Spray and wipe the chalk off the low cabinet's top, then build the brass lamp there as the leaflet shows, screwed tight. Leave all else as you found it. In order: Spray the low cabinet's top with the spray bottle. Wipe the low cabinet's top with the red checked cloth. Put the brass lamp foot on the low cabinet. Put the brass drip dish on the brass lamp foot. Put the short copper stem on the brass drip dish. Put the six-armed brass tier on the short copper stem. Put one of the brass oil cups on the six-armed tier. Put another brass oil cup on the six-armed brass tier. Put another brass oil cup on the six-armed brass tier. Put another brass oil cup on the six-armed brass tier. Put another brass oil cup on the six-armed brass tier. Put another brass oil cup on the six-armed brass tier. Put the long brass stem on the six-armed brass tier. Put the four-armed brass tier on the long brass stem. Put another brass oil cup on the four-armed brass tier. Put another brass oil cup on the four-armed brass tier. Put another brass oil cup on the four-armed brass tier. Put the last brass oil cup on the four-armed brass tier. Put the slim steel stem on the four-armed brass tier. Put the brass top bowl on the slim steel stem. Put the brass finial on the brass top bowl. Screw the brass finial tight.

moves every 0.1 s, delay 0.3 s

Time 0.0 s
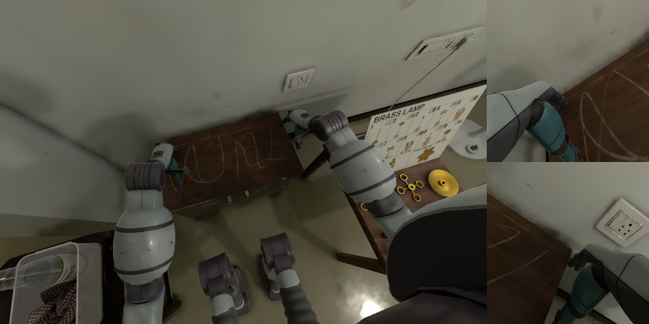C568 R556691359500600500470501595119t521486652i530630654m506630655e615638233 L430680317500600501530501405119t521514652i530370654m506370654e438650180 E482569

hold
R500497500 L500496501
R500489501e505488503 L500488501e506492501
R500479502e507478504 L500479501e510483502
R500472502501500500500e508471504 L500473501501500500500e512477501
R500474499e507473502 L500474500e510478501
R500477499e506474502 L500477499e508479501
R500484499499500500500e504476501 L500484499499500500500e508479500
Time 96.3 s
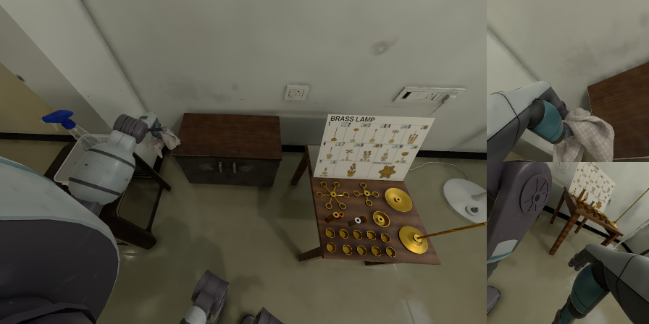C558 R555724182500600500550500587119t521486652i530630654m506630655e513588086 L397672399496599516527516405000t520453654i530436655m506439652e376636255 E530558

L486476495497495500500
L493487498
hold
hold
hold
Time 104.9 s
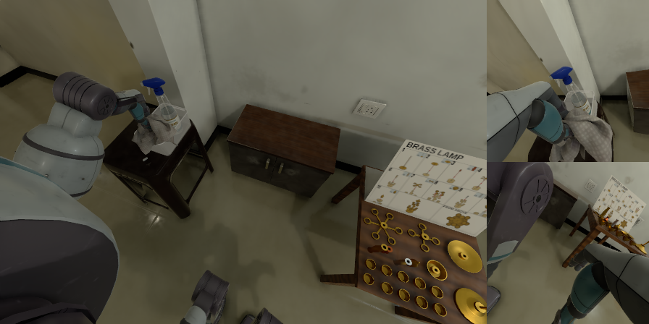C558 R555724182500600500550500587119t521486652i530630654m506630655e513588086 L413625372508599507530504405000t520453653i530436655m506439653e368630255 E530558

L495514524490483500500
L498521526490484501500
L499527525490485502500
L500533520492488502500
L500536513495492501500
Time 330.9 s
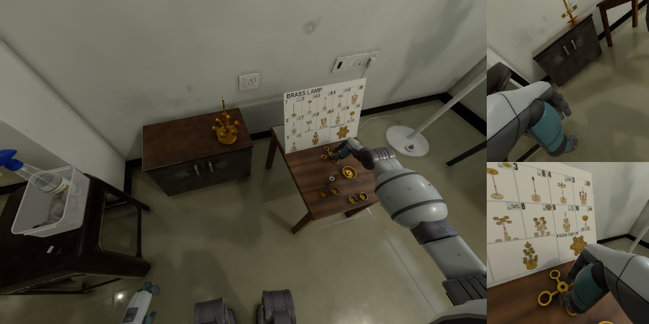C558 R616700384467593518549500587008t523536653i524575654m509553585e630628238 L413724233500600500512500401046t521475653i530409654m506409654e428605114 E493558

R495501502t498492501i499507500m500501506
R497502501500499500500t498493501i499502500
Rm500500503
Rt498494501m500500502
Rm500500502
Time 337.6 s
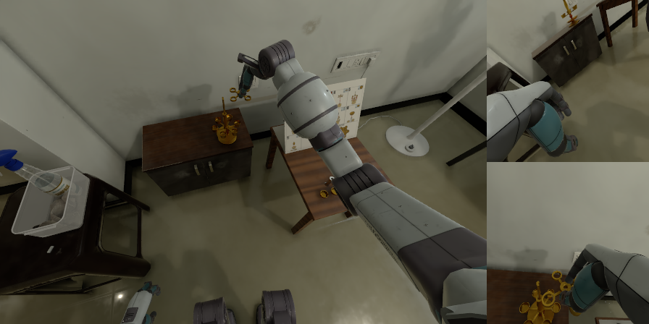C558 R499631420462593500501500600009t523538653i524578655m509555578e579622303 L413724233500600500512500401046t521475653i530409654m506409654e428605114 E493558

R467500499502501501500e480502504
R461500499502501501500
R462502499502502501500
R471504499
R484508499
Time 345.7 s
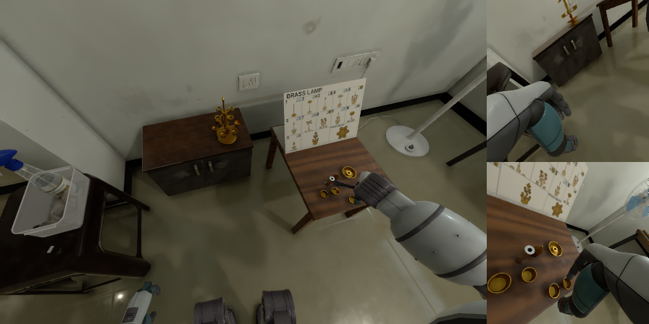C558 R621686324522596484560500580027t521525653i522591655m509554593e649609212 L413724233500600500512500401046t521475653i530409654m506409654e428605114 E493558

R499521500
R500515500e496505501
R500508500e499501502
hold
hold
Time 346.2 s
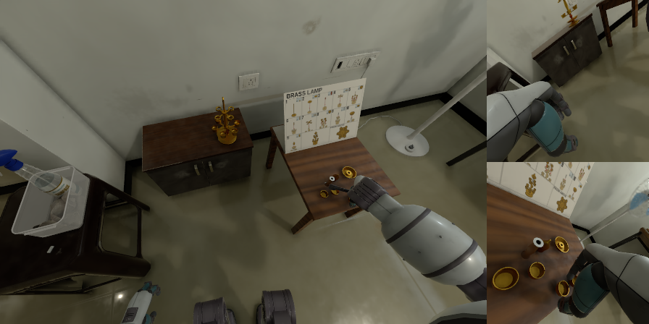C558 R620696324522596483560500580027t521525653i522591655m509554593e645614212 L413724233500600500512500401046t521475653i530409654m506409654e428605114 E493558

Rt500503500i501496500
Rt500506500i501492500
Rt500509500
Rt500510500i501493500
Rt500504500i501494500
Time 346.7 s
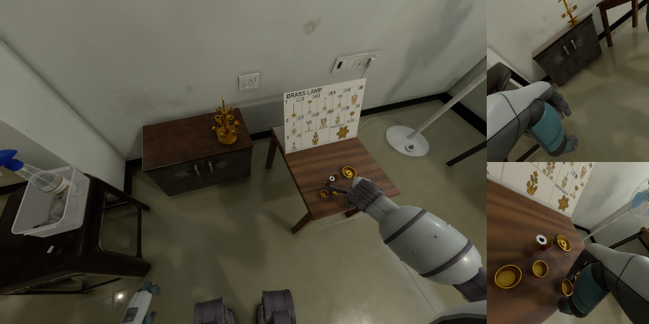C558 R620698324522596484560500580025t521526653i522589655m509554592e645614212 L413724233500600500512500401046t521475653i530409654m506409654e428605114 E493558

Rt500500499i500495499
Rt501503499i501492498m500500498
Rt501509498i501490497m500499496
Rt501512497i501491497
Rt501513497i501490497m500500496
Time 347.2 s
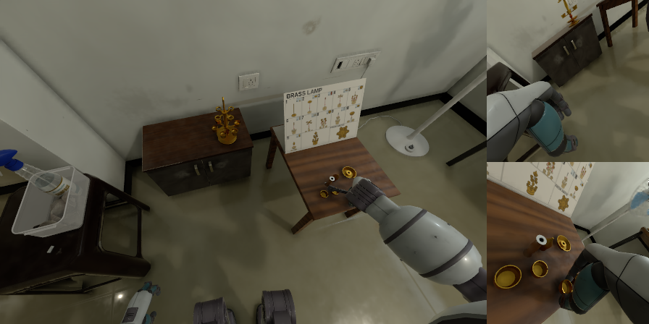C558 R620698324522596484560500580016t521531653i523582655m509554592e645614212 L413724233500600500512500401046t521475653i530409654m506409654e428605114 E493558

Rm500500496
Ri502488498m500500496
Rm500500496
hold
R500494500m500500496
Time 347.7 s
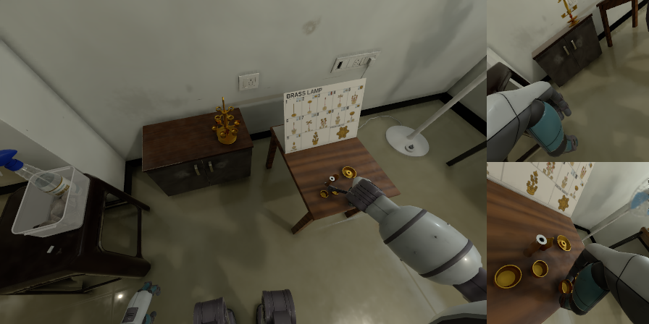C558 R620698324522596484560500580014t521533653i523581655m509554586e645614212 L413724233500600500512500401046t521475653i530409654m506409654e428605114 E493558

R500484500
R495473503500499500500
R485465507500497500500m500501498
R471464514500493500500i501488497e503499518
R458470518499490500500m500502498e497506526
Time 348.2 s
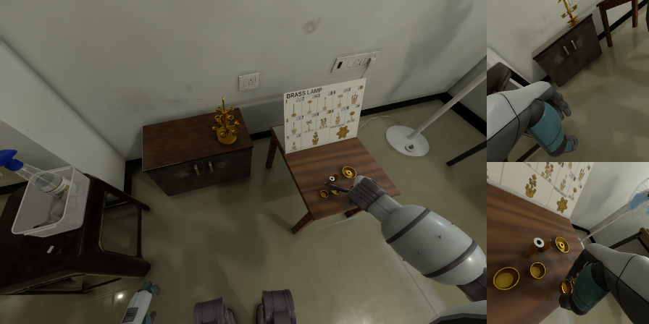C558 R620694324522596484560500580014t521533653i523581655m509553581e646613212 L413724233500600500512500401046t521475653i530409654m506409654e428605114 E493558

R451478522499489500500e490514530
R448480524500488500500e484518531
R448481524500488500500e482519532
R448481523500488500500e481518533
R448481523500488500500e478518533
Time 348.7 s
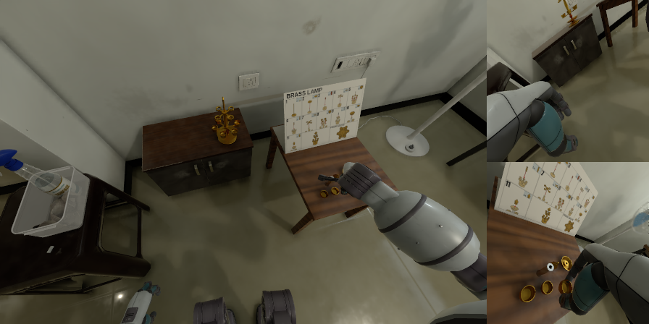C558 R603679332524596487548500588015t521533653i523581655m509556579e645614221 L413724233500600500512500401046t521475653i530409654m506409654e428605114 E493558

R448482523500489501500e476518534
R448481523500489501500e474518535
R448482523500490501500e471517536
R448482524500491500500e468516537
R448484524500492501500e465515538
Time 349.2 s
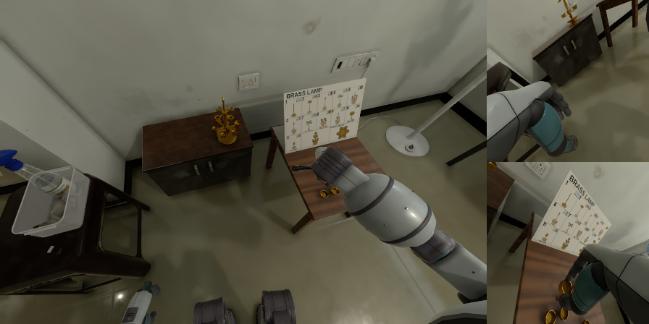C558 R577670344526596492529500596015t521533653i523581655m509556579e635624238 L413724233500600500512500401046t521475653i530409654m506409654e428605114 E493558

R447485524500493501500e464514538
R447484524500493501500
R447484524500494500500
R447485524500495500500
R447486524501496500500
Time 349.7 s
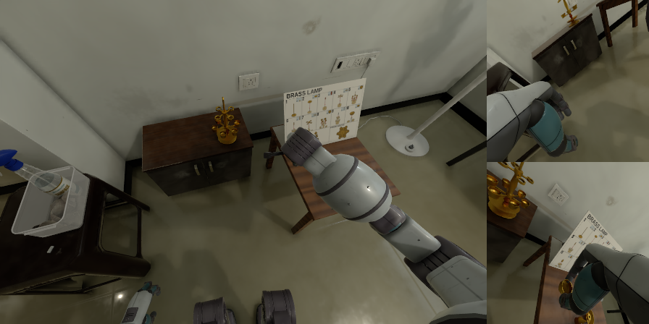C558 R551662357527596496515500599015t521533653i523581655m509556579e619632257 L413724233500600500512500401046t521475653i530409654m506409654e428605114 E493558

R447486525501497501500e456503536
R447487524500497501500e456500535
R448487525e454497535
R447487524
R446488524
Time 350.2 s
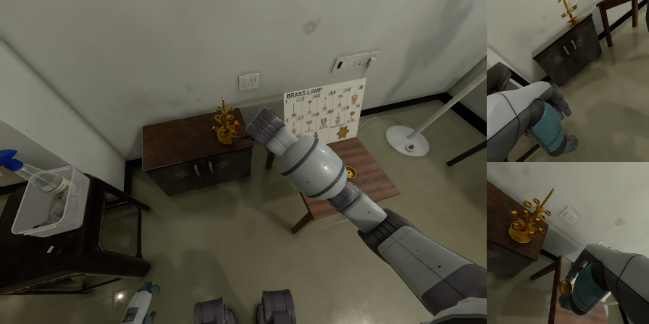C558 R524654369527596498508500600015t521533653i523581655m509556579e597636275 L413724233500600500512500401046t521475653i530409654m506409654e428605114 E493558

R446488524
R447489525e451488528
R447488525e452485527
R447488525e452483525
R448489527e452481523
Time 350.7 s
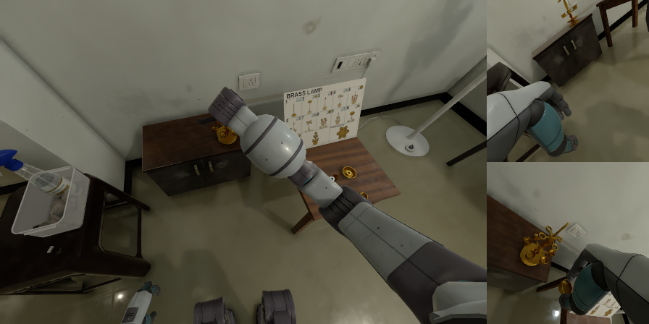C558 R498648382527596497506501600015t521533653i523581655m509556579e572633292 L413724233500600500512500401046t521475653i530409654m506409654e428605114 E493558

R452490533e454478523
R462493542e459475523
R475497550e467472523
R490501556e477471523
R500504558e483471522
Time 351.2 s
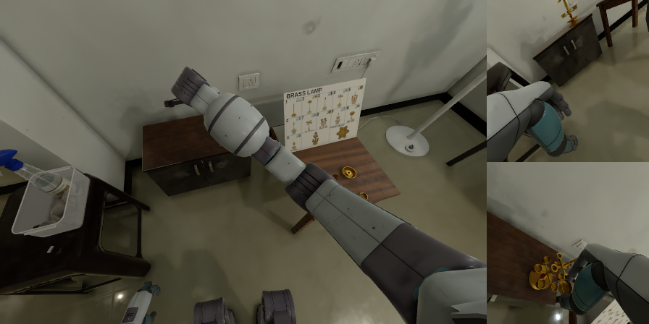C558 R473643396528596497506501600015t521533653i523581655m509556579e547624305 L414724233500600500512500401046t521475653i530409654m506409654e428605114 E493558

R506505552e488475518
R505504540502500501500e494478516
R504503525e500485511
R503502512e503493506
hold
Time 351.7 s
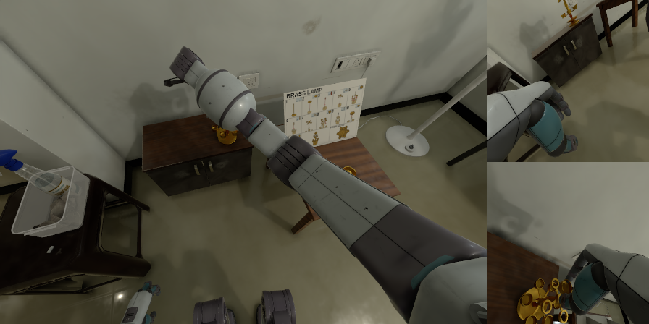C558 R469644422528596496507502600015t521533653i523581655m509556578e534609316 L413724233500600500512500401046t521475653i530409654m506409654e428605114 E493558

hold
R501500500
hold
hold
R502509501501500501500
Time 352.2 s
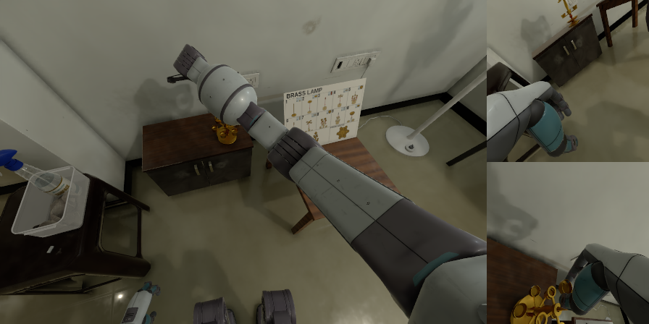C558 R470645427527596498507500600015t521533653i523581655m509556578e533605320 L413724233500600500512500401046t521475653i530409654m506409654e428605114 E493558

R503519501502500501500
R504527501502500501500
R502525501502500501500
R501520500
R500515500
R499507500
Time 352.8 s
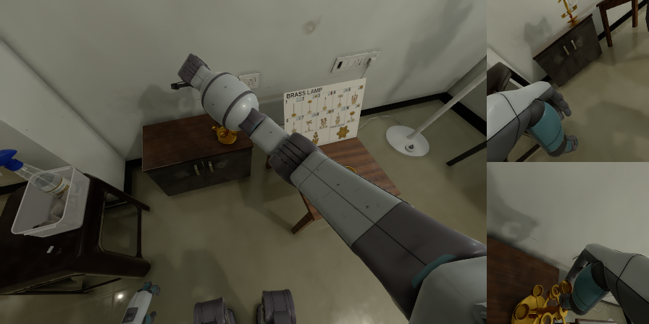C558 R471652427526597500507498600015t521533653i523581655m509556578e535608318 L413724233500600500512500401046t521475653i530409654m506409654e428605114 E493558

hold
R500500500
hold
hold
hold
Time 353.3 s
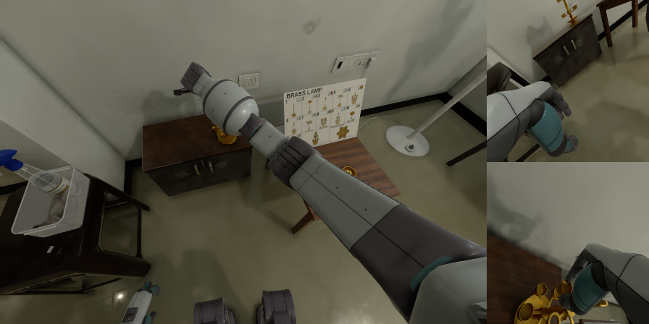C558 R471657427526597501507497600015t521533653i523581655m509556578e534609316 L413724233500600500512500401046t521475653i530409654m506409654e428605114 E493558

Rt501506499i501494498
Rt500501500i500499500
Rt500499500i500501500
hold
Rt500499500i500501500
Rt500499500
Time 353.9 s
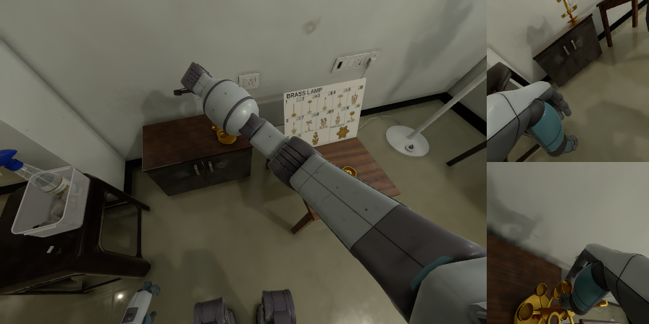C558 R471657427526597501507497600017t521532653i523582655m509556578e534609316 L413724233500600500512500401046t521475653i530409654m506409654e428605114 E493558

Rt500495500i499505500m500500501
Rt500491500i499509499m500499506
Rt500493500i499507499m500498509
Rt500497500m500498509
Rt500501500m499500508
hold
R500494500m500501504
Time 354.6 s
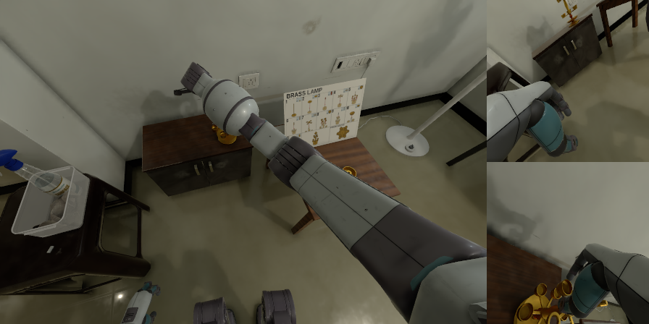C558 R471657428526597501507497600028t521524653i522590655m509554584e534609316 L413724233500600500512500401046t521475653i530409654m506409654e428605114 E493558

R500484499
R499476490i500499500
R497476474e513509496
R496481458e517518489
R495486448e516522484
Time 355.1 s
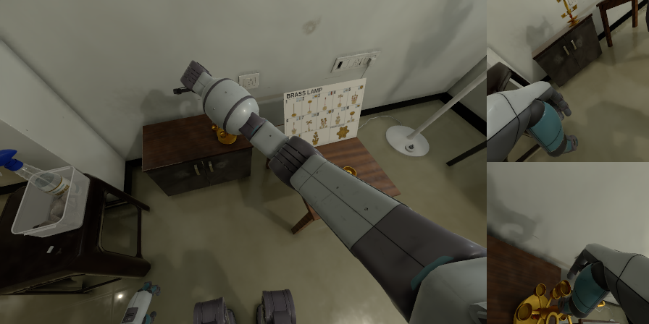C558 R471655427526597501507497600028t521525653i522592655m509554592e535609317 L413724233500600500512500401046t521475653i530409654m506409654e428605114 E493558

R501491443499500500500e518526479
R510493444498501501500e523526478
R527497452497502503500e532526478
R542501464496503504500e540523478
R554506474495504505500e546520478
